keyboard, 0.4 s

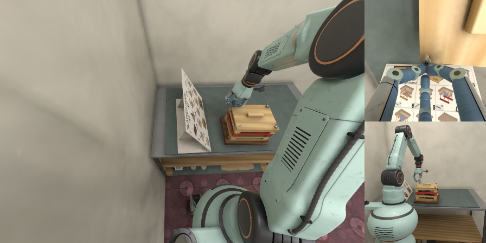R 274 534 461, -8 99 9, -49 4 -87, 7, tips 0 -7 145, 7 6 142, -16 9 146. Base. Camera 737, 0 84 54, 100 0 0

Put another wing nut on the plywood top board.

> f4 x7
